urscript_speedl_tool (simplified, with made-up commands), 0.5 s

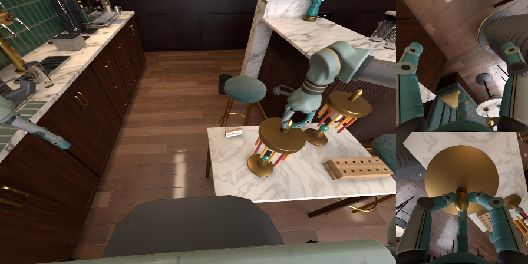R 351 414 393, 0 100 0, 88 0 48, 21, tips 0 -19 147, 16 9 146, -14 10 146. L -416 300 208, 0 100 0, 100 0 6, 142, tips 0 82 147, 71 -41 147, -71 -41 147. Base. Camera 760, 0 76 64, 100 0 0

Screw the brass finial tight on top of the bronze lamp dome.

right: speedl(in_tool([-0.002, 0.000, 0.000, -0.01, 0.00, 2.09]), a=5)
right: rq_move(245)
right: set_thumb([0.000, 0.008, -0.004])
right: set_index([-0.009, -0.005, -0.007])
right: set_middle([0.008, -0.007, -0.008])
left: speedl(in_tool([0.000, 0.000, 0.000, 0.00, 0.00, 0.00]), a=5)
left: rq_move(0)
left: set_thumb([0.000, 0.000, 0.000])
left: set_index([0.000, 0.000, 0.000])
left: set_middle([0.000, 0.000, 0.000])
set_base([0.000, 0.000, 0.000])
